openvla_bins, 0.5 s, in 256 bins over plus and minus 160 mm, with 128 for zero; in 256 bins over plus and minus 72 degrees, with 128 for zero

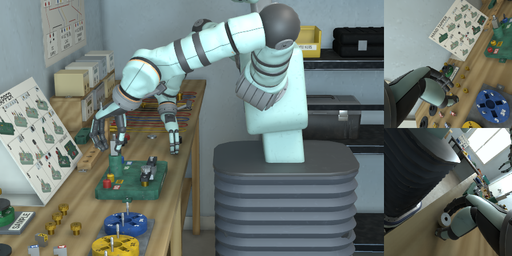R -60 67 2097, 2 97 26, 11 26 -96, 40, tips 12 13 105, 20 66 105, 5 65 105. L -181 40 1420, 1 97 26, 92 9 -38, 19, tips 13 -23 105, 20 -55 105, 5 -55 105. Base. Camera 617, -1 -97 -26

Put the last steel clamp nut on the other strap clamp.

128 128 128 128 128 128 65 128 133 128 128 122 128 128 122 128 128 128 128 128 128 128 61 128 128 128 128 128 128 128 128 128 128 128 128
